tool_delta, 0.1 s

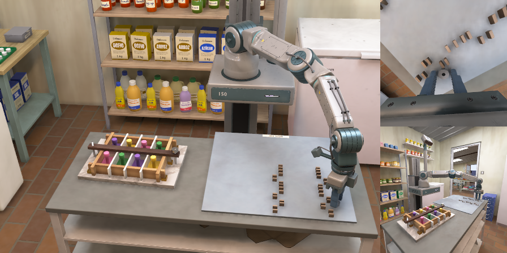R 427 980 1093, 0 100 0, 59 0 80, 31. Base. Camera 1009, -2 54 84, 100 3 0

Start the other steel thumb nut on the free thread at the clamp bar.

R501499506500500500500 B500500500
